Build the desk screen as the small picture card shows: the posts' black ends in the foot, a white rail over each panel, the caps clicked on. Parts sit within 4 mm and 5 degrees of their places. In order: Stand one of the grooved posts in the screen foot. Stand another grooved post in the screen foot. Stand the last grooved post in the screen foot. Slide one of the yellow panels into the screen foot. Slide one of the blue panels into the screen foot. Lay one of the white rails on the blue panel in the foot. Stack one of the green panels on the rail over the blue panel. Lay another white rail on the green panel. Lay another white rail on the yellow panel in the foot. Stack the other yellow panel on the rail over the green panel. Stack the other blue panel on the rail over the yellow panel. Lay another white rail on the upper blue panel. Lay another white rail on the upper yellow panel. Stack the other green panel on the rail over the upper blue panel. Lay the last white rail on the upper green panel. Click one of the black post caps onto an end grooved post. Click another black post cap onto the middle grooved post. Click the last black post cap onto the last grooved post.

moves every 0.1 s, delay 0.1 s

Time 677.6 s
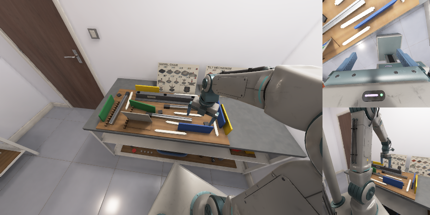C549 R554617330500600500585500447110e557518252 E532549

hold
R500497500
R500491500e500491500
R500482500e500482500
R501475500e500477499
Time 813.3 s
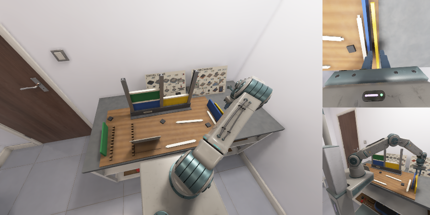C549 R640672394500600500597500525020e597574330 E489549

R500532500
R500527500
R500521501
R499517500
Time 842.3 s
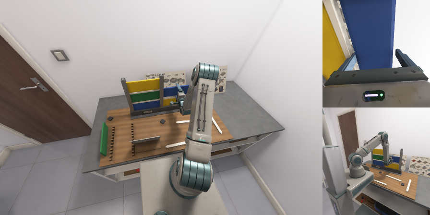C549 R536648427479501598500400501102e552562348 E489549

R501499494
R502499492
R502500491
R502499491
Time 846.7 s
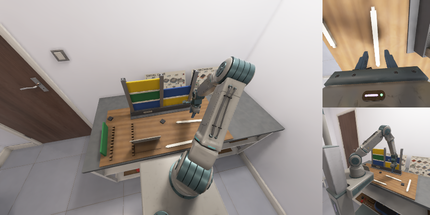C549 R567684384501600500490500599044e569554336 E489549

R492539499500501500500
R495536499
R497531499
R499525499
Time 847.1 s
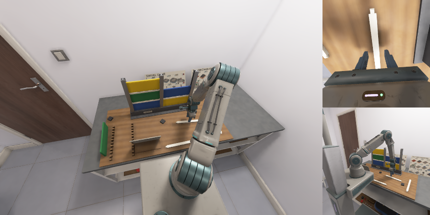C549 R564699384501600499490501600044e567564344 E489549

R500520500
R500513500
R500507500
R500503500
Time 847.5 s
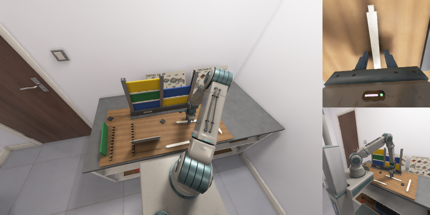C549 R564706384501600499490501600044e567569347 E489549

hold
hold
R500500500500500500460
R500500500500500500460
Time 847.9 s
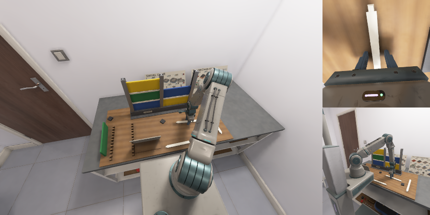C549 R564707384501600500490501600041e567569347 E489549

R500500500500500500474
hold
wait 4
R500495500
R500489500
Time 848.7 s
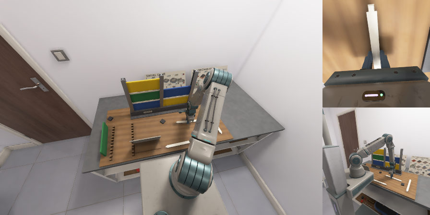C549 R564706384501600499490501600019e567568347 E489549

R500480500
R500471499
R500459500
R500450500
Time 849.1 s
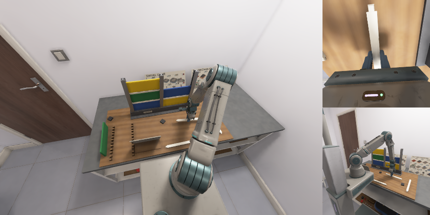C549 R564695384501600500490500600019e567560341 E489549

R500445500
R500443500
R500442499
R500441499
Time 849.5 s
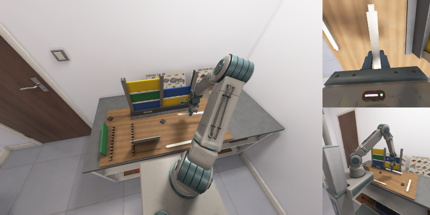C549 R564671383501600500490500600019e566545328 E489549

R500441500
R500442501
R499447502
R498450503
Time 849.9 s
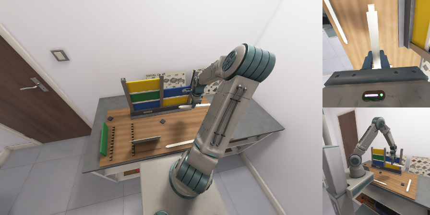C549 R564648384500600500490500600019e563534316 E489549

R494450509500499500500
R490449516
R484449522500499500500
R482451525500498500500
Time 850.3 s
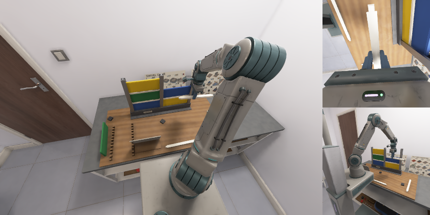C549 R559627389500600500489500599019e559530311 E489549

R480453526500498500500
R478454528500497500500
R475456530500497500500
R474460532500497500500
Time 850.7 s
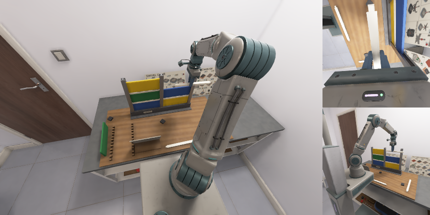C549 R550607400500600500485500599019e555531315 E489549

R472467534500497500500
R471474536500497500500
R471486535
R472496533500498500500
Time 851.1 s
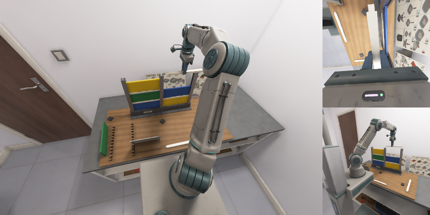C549 R538596414500600499481501598019e550539328 E489549

R478504526500498500500
R485509518501498500500
R493510509501499500500
R498509503
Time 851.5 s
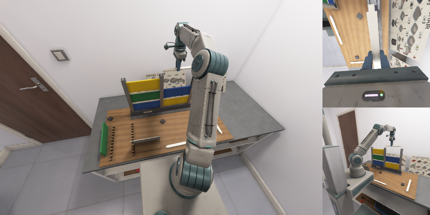C549 R531599422501600500479500598019e546546336 E489549

hold
R500502500
R500500499
hold
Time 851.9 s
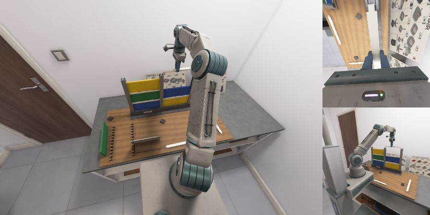C549 R531600422500600500479500598019e546546336 E489549

R500500500
R500503500
R500507500
R500509500
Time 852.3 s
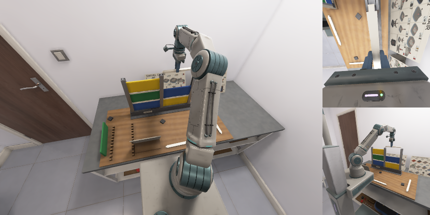C549 R531602422500600500479500598019e547546336 E489549

R500510500
R500511500
R500512500
R500514500
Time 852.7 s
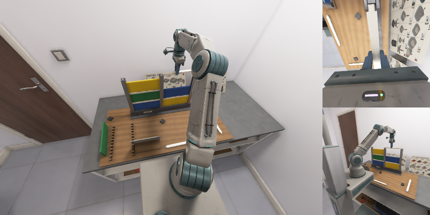C549 R531606422500600500479500598019e547546336 E489549

R500519500
R500527500
R500535500
R500540500
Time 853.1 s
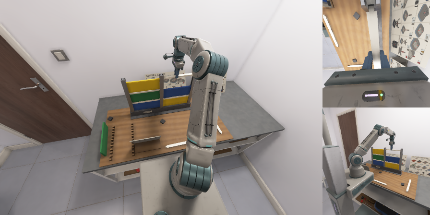C549 R531617423500600500479500598019e548548337 E489549

R500541500
R500537500
R500532500
R500525500
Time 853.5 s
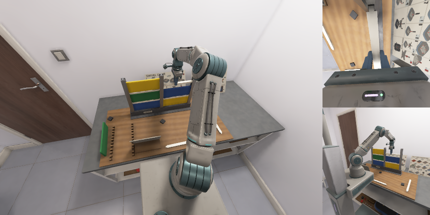C549 R531633423500600500479500598019e549551340 E489549

R500520500
R500513500
R500508500
R500503500
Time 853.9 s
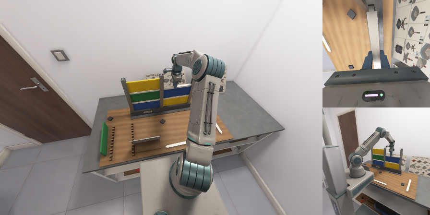C549 R531639423500600500479500598019e549553341 E489549

hold
hold
R500502500499500500517
hold
hold
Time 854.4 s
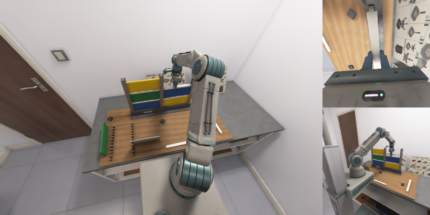C549 R531639423500600499479501598036e549553342 E489549

hold
R500496499
R500491500
R500485500
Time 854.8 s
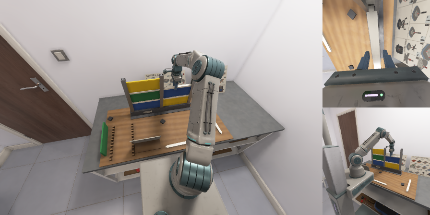C549 R531639423500600499479501598036e549553341 E489549

R500479500
R501478498
R502482493500500501500
R505486484500500502500
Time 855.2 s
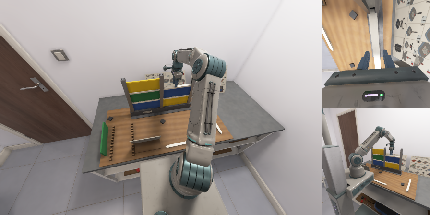C549 R531631422500600499479501598036e549550339 E489549

R508487472500500503500
R511489460499500503500
R513494451499500504500
R514503449499500505508
